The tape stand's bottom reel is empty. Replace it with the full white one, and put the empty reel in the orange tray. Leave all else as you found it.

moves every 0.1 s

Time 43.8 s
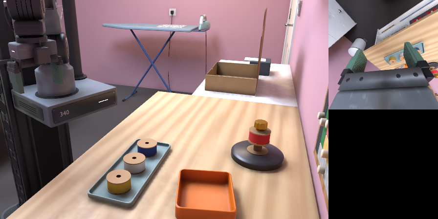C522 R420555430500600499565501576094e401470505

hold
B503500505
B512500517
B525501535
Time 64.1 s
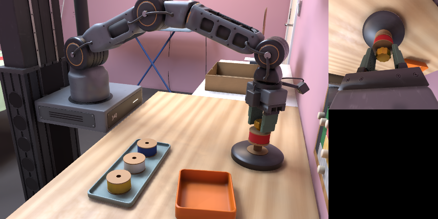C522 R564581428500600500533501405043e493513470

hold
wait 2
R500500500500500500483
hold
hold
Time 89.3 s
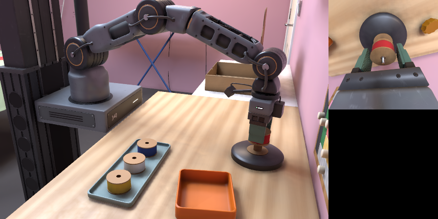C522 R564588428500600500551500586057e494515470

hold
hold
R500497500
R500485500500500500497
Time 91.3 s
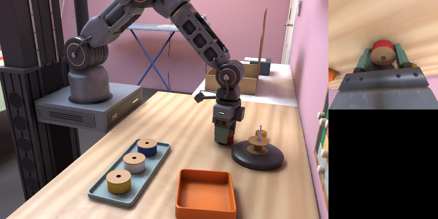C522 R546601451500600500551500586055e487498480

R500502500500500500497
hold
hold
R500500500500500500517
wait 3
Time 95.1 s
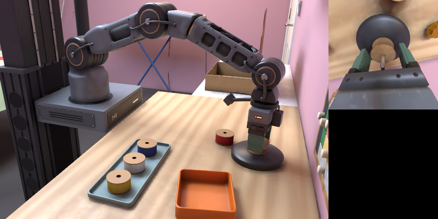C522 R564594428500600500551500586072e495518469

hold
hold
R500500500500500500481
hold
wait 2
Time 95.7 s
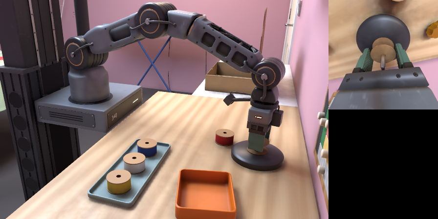C522 R564594428500600500551500586055e495518469

hold
hold
R500492500
R500479500
R500467500
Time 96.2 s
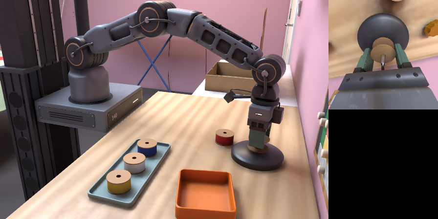C522 R564590428500600500551500586055e495516469

R500461500
R501458499
R501459499
R496468495500498500500
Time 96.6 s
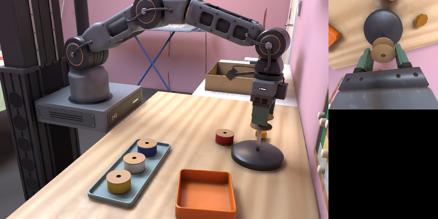C522 R564574428500600500551500586055e493511471

R489482488500494500500
R479495477500492500500
R471504467500492500500
R466510461501492500500
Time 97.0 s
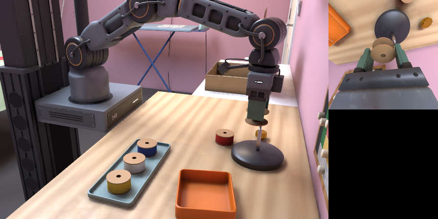C522 R556570419500600500542500591055e488507468

R465513460500493500500
R465513460500493500500
R465513461500492500500
R464514460500492500500
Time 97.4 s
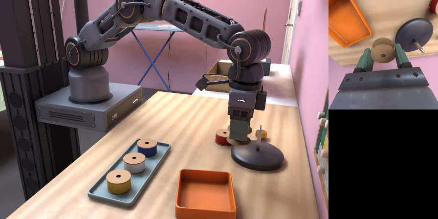C522 R542575403500600500532500595055e482507460

R465514460500492500500
R466515461500493500500
R467517462500493500500
R471517468499492500500
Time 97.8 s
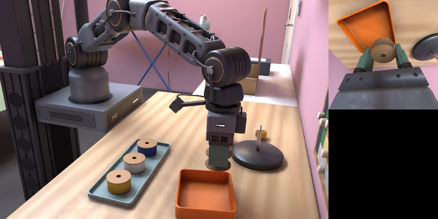C522 R527582387501600501521499598055e476512451

R479516477499492500500
R489512487499494500500
R496507495500497501500
hold
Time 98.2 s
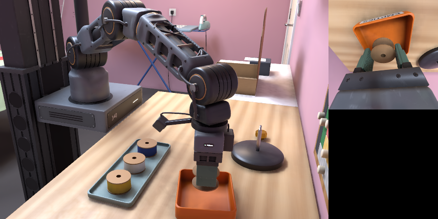C522 R521587380500600500513500599055e474516447

R500499500500500500500
hold
R500500500
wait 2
R500509501
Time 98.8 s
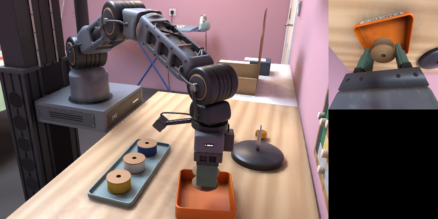C522 R521587380500600500513500599055e474516447

R500518501
R501525501
R501524501
R500519501
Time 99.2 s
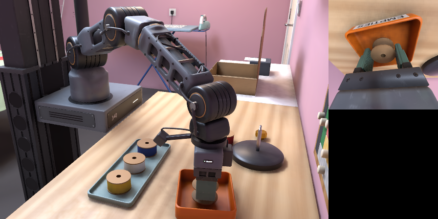C522 R522597380500600500513500599055e475520446

R500513500
R500506500
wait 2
R500501500500500500518
hold
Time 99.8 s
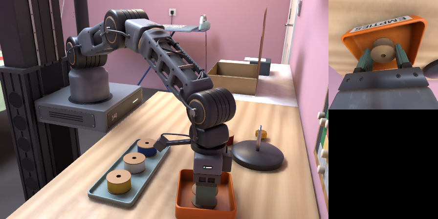C522 R522599380500600500513500599055e476521446

hold
hold
hold
hold
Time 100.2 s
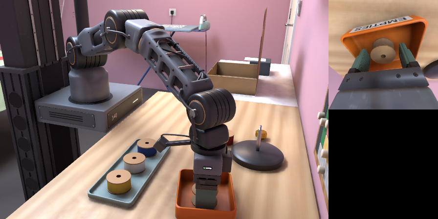C522 R522599380500600500513500599073e476521446

R500495500
R500486500
R496481502500496500500
R491483506500489500500
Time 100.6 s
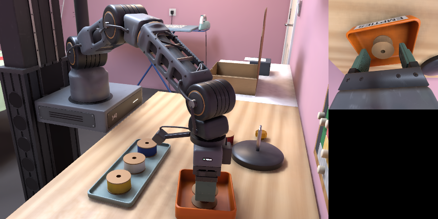C522 R521594381500600500509500600073e475518446

R481487514500484500500
R470489522500483500500
R461491528500484500500
R458493531500485500500
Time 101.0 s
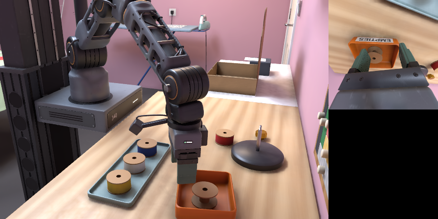C522 R508590390500600500485500599073e468503452

R457495532500486500500
R456496532500486500500
R457498532501486500500
R459500531501485501500
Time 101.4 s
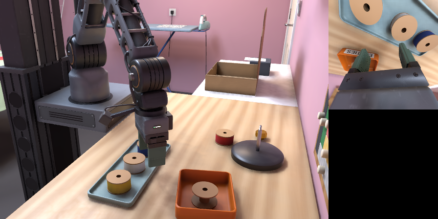C522 R490589404501600500465500594073e458488461

R465503526501483501500
R475506518500482500500
R487507509500487500500
R495504503500493501500
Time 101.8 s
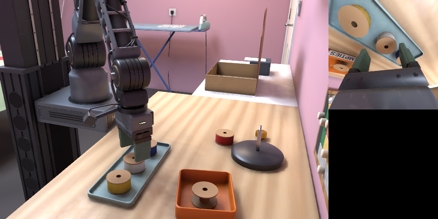C522 R481591410501600500446501584073e453483465

hold
hold
hold
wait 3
R499508504
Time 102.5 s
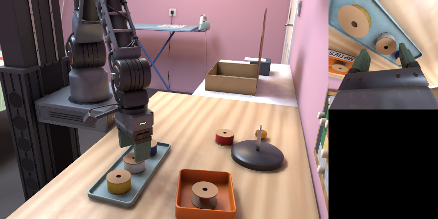C522 R481591410500600500446500584073e453483465

R498516507
R499519506
R500517502
R500510500
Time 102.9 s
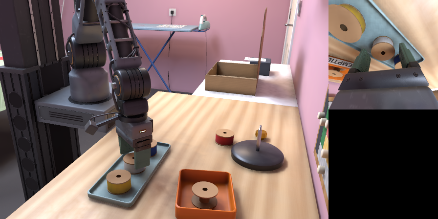C522 R481598412500600500446500584073e455485463

hold
hold
R500500500
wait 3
R500500500500500500480
hold
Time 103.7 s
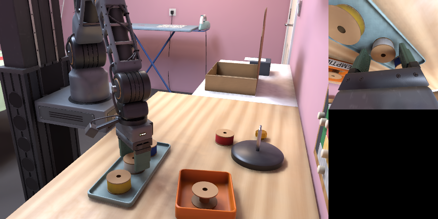C522 R481599412500600500446500584073e455486462

hold
hold
hold
hold
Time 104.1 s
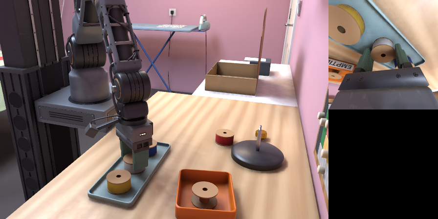C522 R481599412500600500446500584055e455486462

R500497500
R500491500500500500496
R504486501500504500500
R512484502500512500500
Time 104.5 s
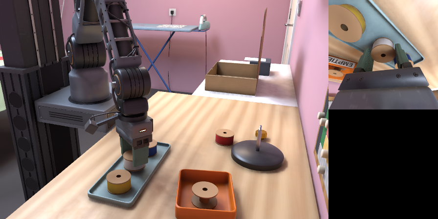C522 R481596412500600500447500585055e455485464

R524483504500516500500
R538482507500517500500
R547483510500516500500
R552484511500515500500
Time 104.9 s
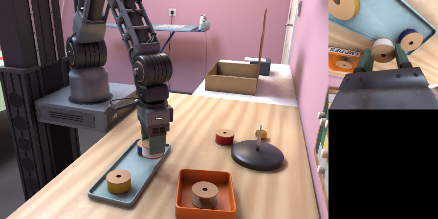C522 R495588415500600499468500595055e459484468

R552485511501515500500
R552486510501517499500
R552486510500518499500
R553486510500518500500
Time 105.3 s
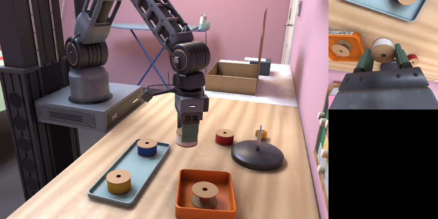C522 R517582419500600500492500600055e468487470

R553486510500519500500
R553486510500519500500
R552486510500518500500
R552486510500516499500
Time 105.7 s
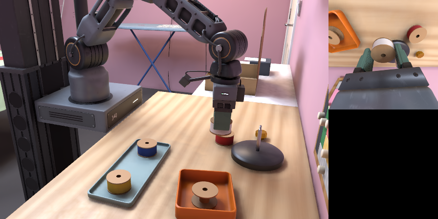C522 R539576423499600500518500598055e478493471

R552488510500515499500
R551490510499515500500
R543495509499516500500
R531501506500517499500
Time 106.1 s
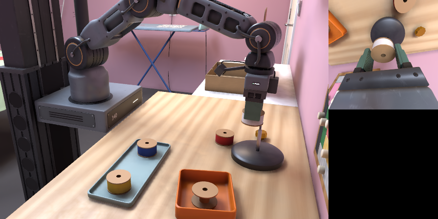C522 R559572428499600500540501592055e489505471

R517503503500514499500
R507502501
R502500500
hold
